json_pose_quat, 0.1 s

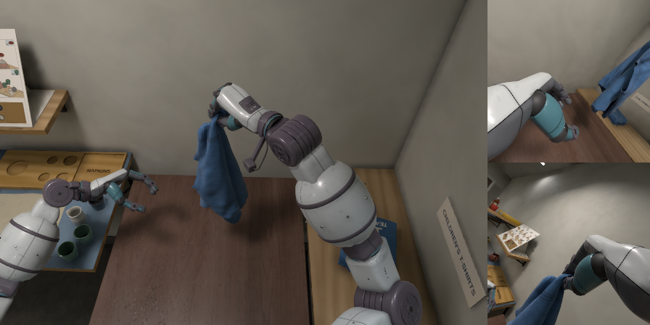R 758 -242 604, 59 41 -70, 57 40 72, 0, tips 21 43 154, 29 63 155, 7 59 153. L 775 6 263, -36 -79 -50, -91 42 0, 55, tips 21 -20 153, 29 -96 155, 6 -96 154. Base. Camera 55 -253 1218, 66 -5 -75, -10 -100 -2
{"right": {"position": [0.758, -0.242, 0.604], "rotation": [0.181, 0.424, 0.818, 0.344], "gripper": 0.000, "thumb": [0.021, 0.043, 0.154], "index": [0.029, 0.063, 0.155], "middle": [0.007, 0.059, 0.153]}, "left": {"position": [0.775, 0.006, 0.263], "rotation": [0.419, 0.467, -0.730, 0.271], "gripper": 0.055, "thumb": [0.021, -0.020, 0.153], "index": [0.029, -0.096, 0.155], "middle": [0.006, -0.096, 0.154]}, "base": [0.000, 0.000, 0.000]}

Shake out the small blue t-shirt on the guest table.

{"right": {"thumb": [0.025, 0.078, 0.139], "index": [0.028, 0.039, 0.144], "middle": [0.007, 0.051, 0.149]}, "left": {"rotation": [0.419, 0.466, -0.730, 0.272], "thumb": [0.022, -0.020, 0.153]}}
